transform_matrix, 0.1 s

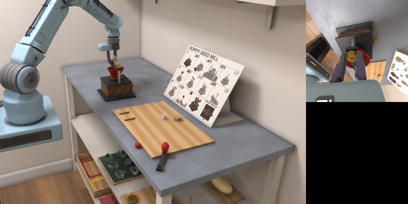R 550 292 181, 0 -1 -100, 100 1 0, 24. Camera 16 -1249 644, 41 82 -40, 90 -44 2
matrix: -0.007 1.000 0.001 0.550 1.000 0.007 -0.008 0.292 -0.008 0.001 -1.000 0.181; gripper: 0.024

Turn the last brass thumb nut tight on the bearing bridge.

matrix: 0.479 0.878 0.003 0.550 0.878 -0.479 -0.014 0.284 -0.011 0.009 -1.000 0.181; gripper: 0.000
